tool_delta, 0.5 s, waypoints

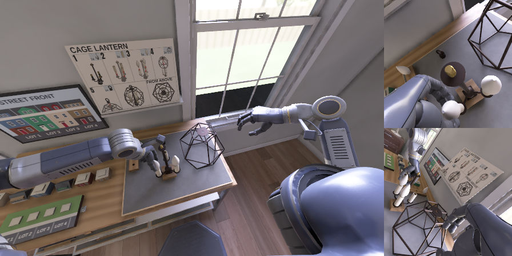R 222 393 349, -32 94 14, -86 -35 37, 36, tips 15 21 124, 23 72 125, 6 72 125, -10 40 66, -21 39 59. L -167 535 264, 21 93 -30, 20 -34 -92, 27, tips 16 -25 124, 24 -69 125, 5 -66 125, -10 -43 56, -22 -42 51. Base. Camera 706, 0 74 68, 100 0 0

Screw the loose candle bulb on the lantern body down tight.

R500500500500500500499t500500500i500500500m500500500r500500500l500500499 L501500500499499506479t496487496i500507498m501505498r500500500l501501501 B500500500
